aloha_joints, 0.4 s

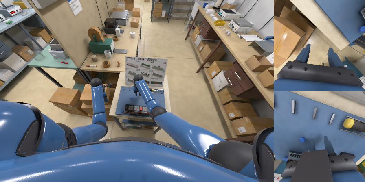R joints -28 33 60 0 -92 1, 564 38 65, 0 -1 -100, 45 -89 1, 33. L joints 17 10 101 0 -110 106, 469 334 97, 0 0 -100, -84 -54 0, 60. Torso joints 833. Base. Camera 99 7 845, 53 5 -84, 9 -100 0
[0.296, 0.166, 1.759, 0.000, -1.927, 1.850, 0.63, -0.485, 0.572, 1.040, -0.006, -1.610, 0.013, 0.35, 0.833, 0.000, 0.000, 0.000]

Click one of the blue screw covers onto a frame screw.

[0.294, 0.166, 1.758, 0.000, -1.927, 1.851, 0.63, -0.608, 0.610, 0.943, -0.001, -1.559, 0.594, 0.35, 0.833, 0.000, 0.000, 0.000]
